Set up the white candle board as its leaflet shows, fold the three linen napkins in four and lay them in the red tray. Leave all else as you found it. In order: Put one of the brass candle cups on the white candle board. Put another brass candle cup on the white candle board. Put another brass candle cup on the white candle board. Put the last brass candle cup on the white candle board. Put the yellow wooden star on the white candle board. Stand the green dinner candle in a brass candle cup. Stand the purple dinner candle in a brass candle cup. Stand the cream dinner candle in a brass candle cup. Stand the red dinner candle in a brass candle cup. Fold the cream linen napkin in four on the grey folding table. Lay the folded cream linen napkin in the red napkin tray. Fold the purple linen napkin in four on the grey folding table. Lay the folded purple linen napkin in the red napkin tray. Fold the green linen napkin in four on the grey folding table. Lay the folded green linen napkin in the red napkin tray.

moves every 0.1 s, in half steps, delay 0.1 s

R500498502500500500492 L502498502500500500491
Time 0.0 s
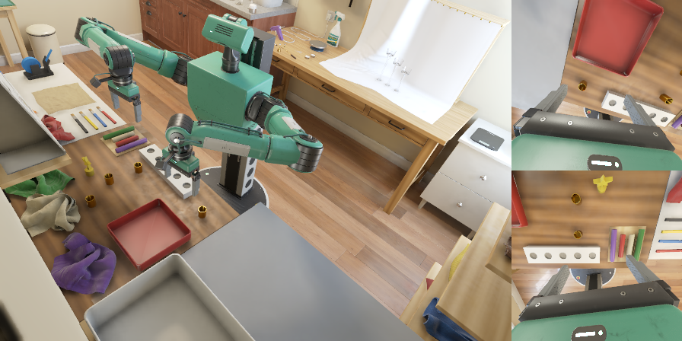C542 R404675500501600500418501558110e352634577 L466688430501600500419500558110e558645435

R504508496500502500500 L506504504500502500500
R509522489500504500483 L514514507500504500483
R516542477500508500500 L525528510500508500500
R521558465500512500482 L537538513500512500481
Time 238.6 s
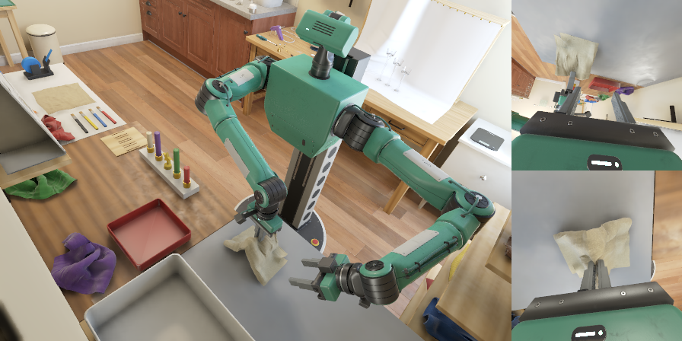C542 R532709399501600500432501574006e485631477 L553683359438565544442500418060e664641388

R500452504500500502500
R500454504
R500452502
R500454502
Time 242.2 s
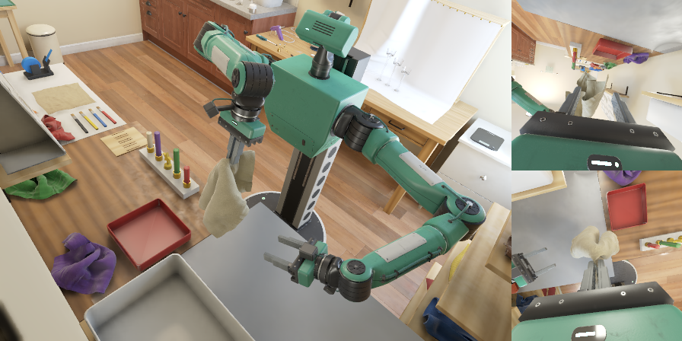C542 R501630400489599489431500572006e481594494 L534671369422531555442500418060e658644385

R446446504493498508500 L481486515507500513500e486536495
R449448506493500508500 L483486513507500511500e490532497
R458458505494500506500 L485488513507500509500e488534497
R470470504496498504500 L489490509e494524500
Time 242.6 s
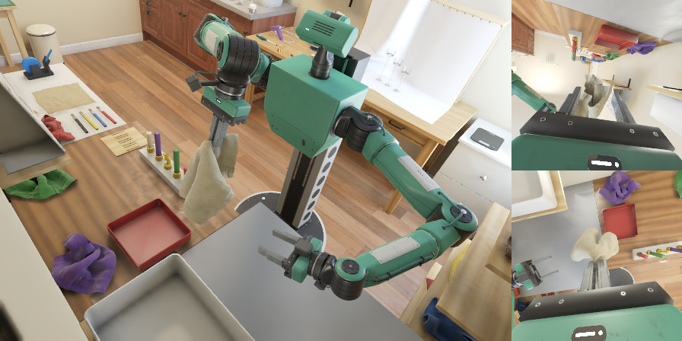C542 R490619401484597484430500572006e481590498 L530668372420521557442500418060e657651384

R482480505498500504500 L494494506502500504500
R492490503 L498494504
hold
hold
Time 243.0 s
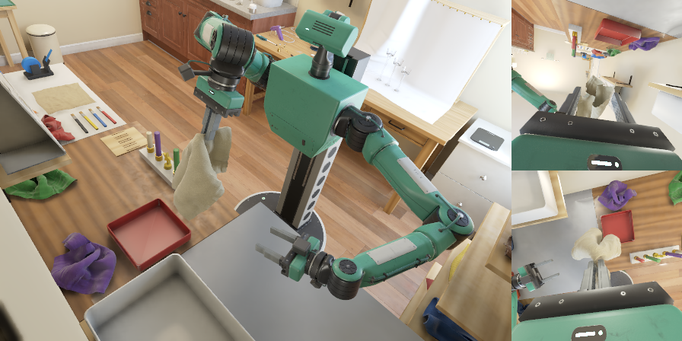C542 R486615400482597483430500572006e481588499 L529667372420518557442500419060e656654384

hold
hold
hold
hold
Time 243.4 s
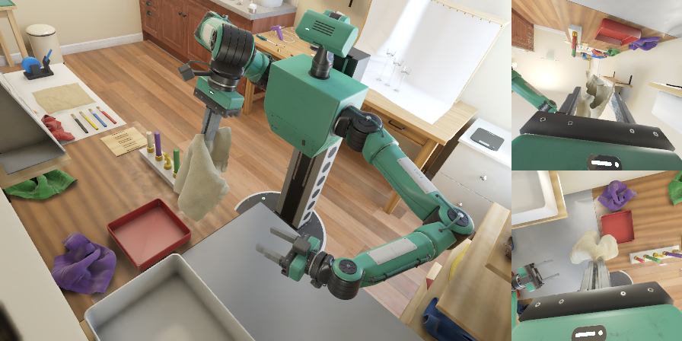C542 R486615400482597483430500572006e481588499 L529667372420518557442500419060e656654384

hold
hold
hold
hold
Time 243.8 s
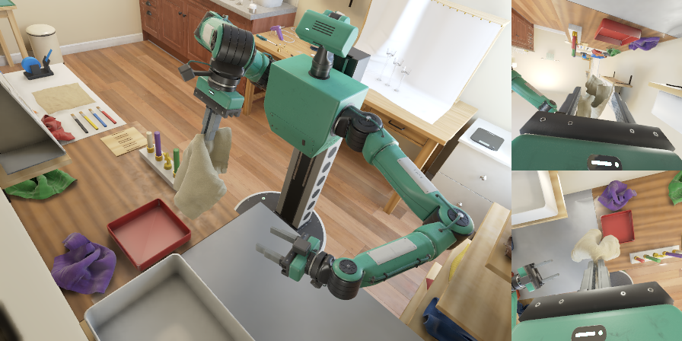C542 R486615400482597483430500572006e481588499 L529667372420518557442500419060e656654384

hold
hold
hold
hold
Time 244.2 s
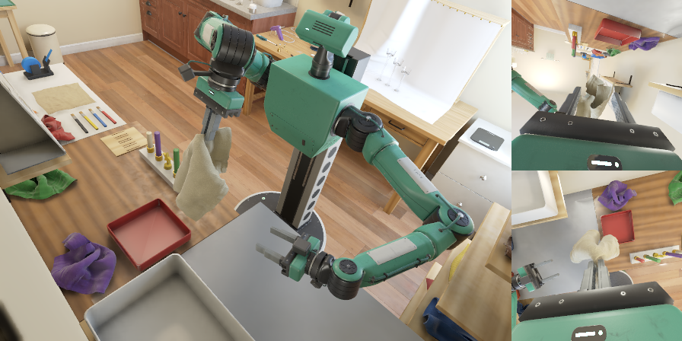C542 R486615400482597483430500572006e481588499 L529667372420518557442500419060e656654384

hold
hold
hold
hold
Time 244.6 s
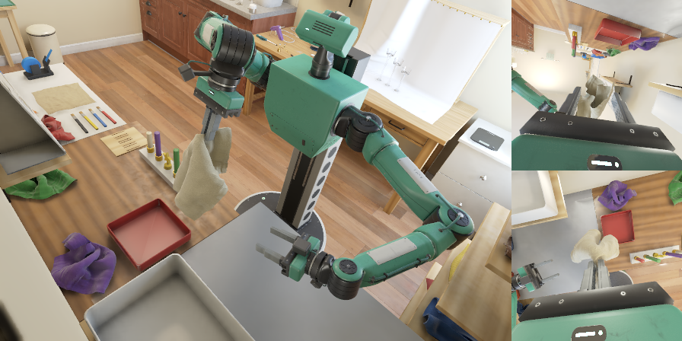C542 R486615400482597483430500572006e481588499 L529667372420518557442500419060e656654384

hold
hold
hold
hold
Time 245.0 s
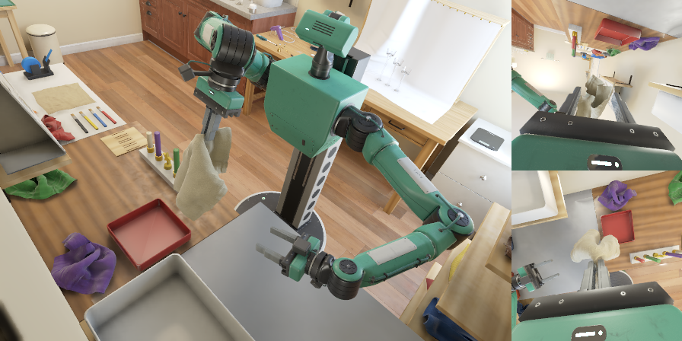C542 R486615400482597483430500572006e481588499 L529667372420518557442500419060e656654384

hold
hold
hold
hold
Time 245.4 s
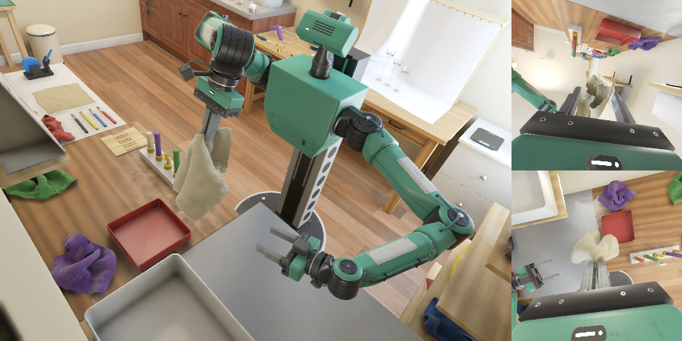C542 R486615400482597483430500572006e481588499 L529667372420518557442500419060e656654384

hold
hold
hold
hold
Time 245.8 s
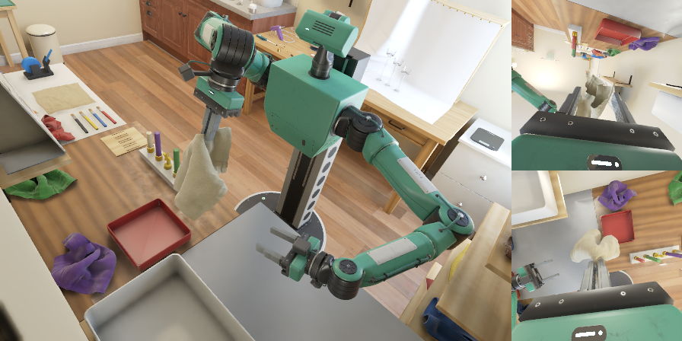C542 R486615400482597483430500572006e481588499 L529667372420518557442500419060e656654384

hold
L482498503502498500500e484514495
L462498503502496502494e469524490
R500498504 L440498502502494504500e453538486
L426496500504494506495e439546485
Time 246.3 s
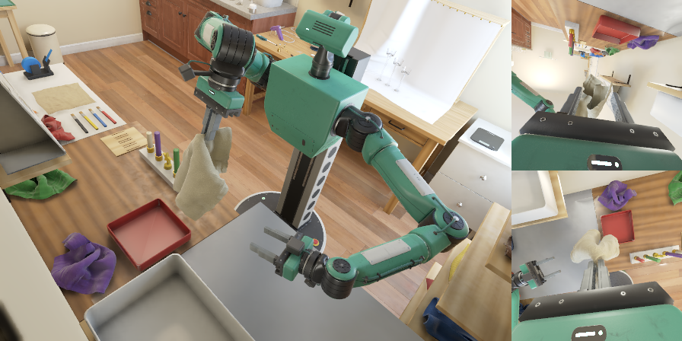C542 R486615400482597483430500572006e481588499 L521667372418516555444500417054e650659383

L424496502504494506500e435548487
L434496501502494504500e440544492
L454496503502494504500e454534495
L470496502e468524498
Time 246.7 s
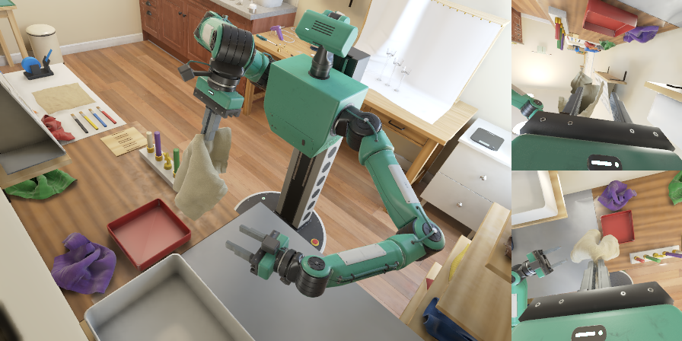C542 R486615400482597483430500572006e481588499 L508667372416512553447500415051e641666381

L486496503
hold
hold
hold
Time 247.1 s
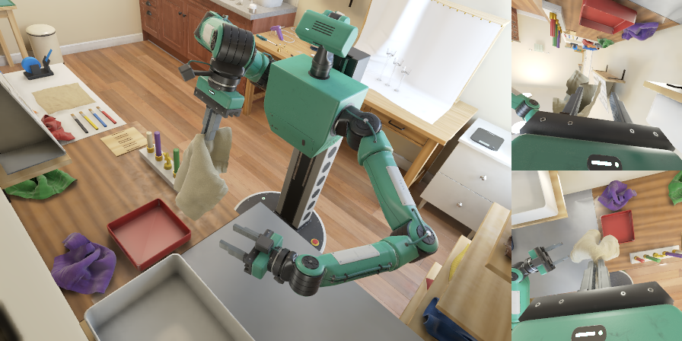C542 R486615400482597483430500572006e481588499 L505666372415511552448500415051e637669381

hold
hold
hold
L491496507
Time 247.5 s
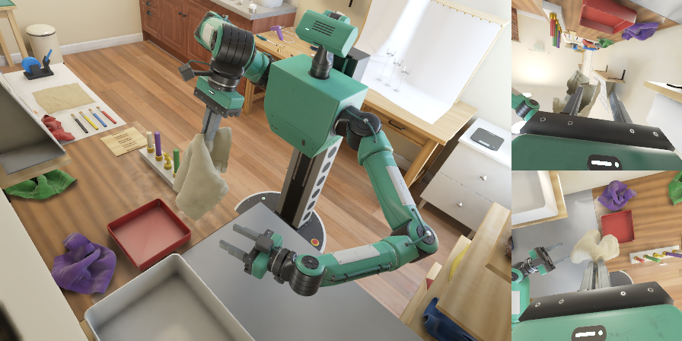C542 R486615400482597483430500572006e481588499 L505666372415511552448500415051e637669381

L479494512e474514498
L467490518e464524499
L458488523e456524499
L454486525e454520499
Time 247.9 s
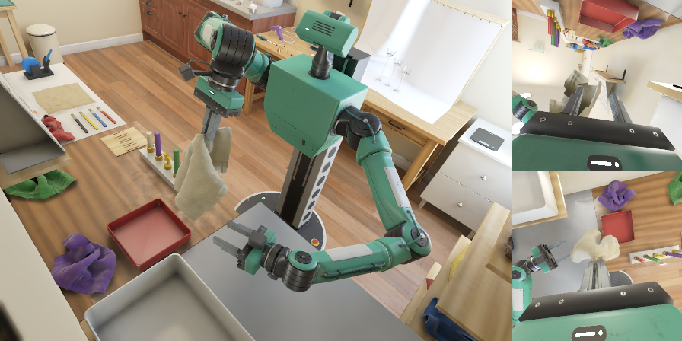C542 R486615400482597483430500572006e481588499 L500665374415511552448500415051e633671381

L452488526e454516499
L452492528e456510499
L454496529e458506499
L460498527e464504499
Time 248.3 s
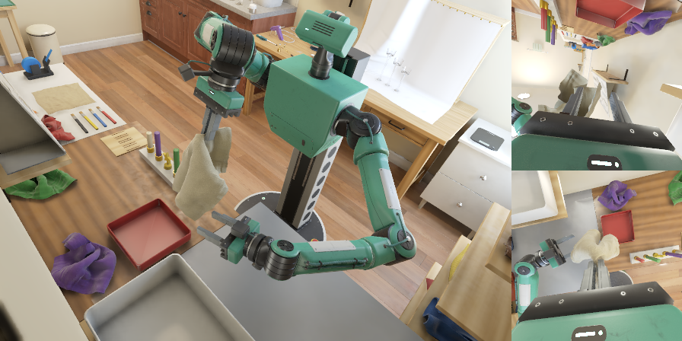C542 R486615400482597483430500572006e481588499 L489664380415511552448500415051e624674380

L466502524e470502500
L477502518e476504500
L485500513
L493498508
